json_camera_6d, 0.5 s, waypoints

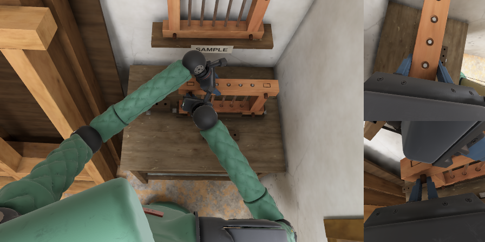R 35 -103 1112, -22 -44 87, 94 14 31, 14. L 152 -148 1125, 52 31 80, -2 93 -35, 56. Base. Camera 1271, 0 -35 -94
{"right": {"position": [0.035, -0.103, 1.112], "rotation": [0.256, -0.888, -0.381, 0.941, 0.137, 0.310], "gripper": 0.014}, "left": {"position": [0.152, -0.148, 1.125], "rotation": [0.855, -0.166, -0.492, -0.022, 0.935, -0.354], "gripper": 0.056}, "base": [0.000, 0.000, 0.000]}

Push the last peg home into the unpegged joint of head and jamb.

{"right": {"position": [0.036, -0.101, 1.111], "rotation": [0.257, -0.886, -0.386, 0.940, 0.136, 0.313], "gripper": 0.036}, "left": {"position": [0.153, -0.146, 1.125], "rotation": [0.854, -0.172, -0.492, -0.015, 0.936, -0.353], "gripper": 0.078}, "base": [0.000, 0.000, 0.000]}
